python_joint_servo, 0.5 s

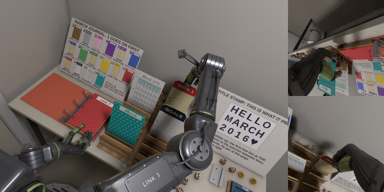R joints 88 36 -71 48 76 -71 12, 677 -331 259, -12 9 -99, 99 0 -12, 0, tips 15 39 125, 24 52 126, 6 52 125, -10 40 66, -22 39 59. L joints -10 7 -57 122 140 58 74, 350 -40 91, 100 -2 4, -2 53 85, 32, tips 15 -24 124, 24 -70 125, 6 -72 125, -10 -40 62, -22 -40 55. Torso joints 461. Base. Camera 63 -296 824, 62 13 -77, 42 -89 19
right.servo_j([1.539, 0.631, -1.245, 0.829, 1.325, -1.241, 0.206])
right.gripper.move(0.000)
right.move_thumb(0.015, 0.039, 0.125)
right.move_index(0.024, 0.052, 0.126)
right.move_middle(0.006, 0.052, 0.125)
right.move_ring(-0.010, 0.040, 0.066)
right.move_little(-0.022, 0.039, 0.059)
left.servo_j([-0.181, 0.122, -0.998, 2.128, 2.451, 1.019, 1.288])
left.gripper.move(0.032)
left.move_thumb(0.015, -0.024, 0.124)
left.move_index(0.024, -0.070, 0.125)
left.move_middle(0.006, -0.072, 0.125)
left.move_ring(-0.010, -0.040, 0.062)
left.move_little(-0.022, -0.040, 0.055)
torso.move(0.461)
base.move(0.000, 0.000, 0.000)

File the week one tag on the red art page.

right.servo_j([1.649, 0.621, -1.211, 0.818, 1.307, -1.318, 0.199])
right.move_thumb(0.020, 0.074, 0.105)
right.move_index(0.019, 0.034, 0.116)
right.move_middle(0.005, 0.036, 0.115)
right.move_ring(-0.010, 0.040, 0.061)
right.move_little(-0.021, 0.039, 0.055)
left.servo_j([-0.190, 0.099, -1.069, 2.061, 2.047, 0.987, 1.333])
left.move_thumb(0.015, -0.023, 0.124)
left.move_index(0.023, -0.071, 0.125)
left.move_middle(0.006, -0.070, 0.125)
left.move_ring(-0.010, -0.040, 0.066)
left.move_little(-0.022, -0.040, 0.058)
